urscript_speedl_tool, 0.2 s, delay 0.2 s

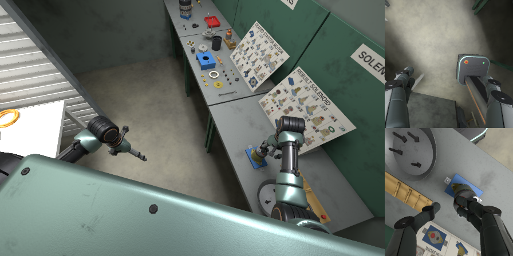R 381 723 277, 11 99 -7, -78 13 62, 30, tips 0 -25 146, 12 22 146, -12 23 146. L -287 681 255, 0 100 0, 97 0 -24, 126, tips 0 75 145, 12 -74 147, -12 -74 147. Base. Camera 1660, 0 86 50, 100 0 0

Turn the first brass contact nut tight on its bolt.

speedl(in_tool([0.045, 0.014, -0.001, 0.00, 0.27, 2.09]), a=5) # right
rq_move(189) # right
set_thumb([0.000, 0.000, 0.000]) # right
set_index([0.000, 0.005, 0.003]) # right
set_middle([0.000, 0.000, 0.000]) # right
speedl(in_tool([0.000, 0.000, 0.000, 0.00, 0.00, 0.00]), a=5) # left
rq_move(0) # left
set_thumb([0.000, 0.000, 0.000]) # left
set_index([0.000, 0.000, 0.000]) # left
set_middle([0.000, 0.000, 0.000]) # left
set_base([0.000, 0.000, 0.00])
